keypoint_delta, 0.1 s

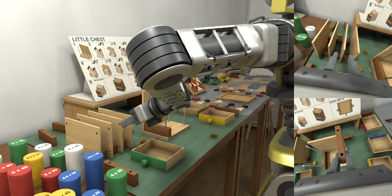R 166 162 1024, -54 73 41, 60 0 80, 17. L -58 261 752, -68 53 51, 60 0 80, 34. Base. Camera 383, 0 23 97, 100 0 0

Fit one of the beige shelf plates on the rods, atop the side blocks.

R500500500510500513490500486 L496493503495502492505502505 B500500500
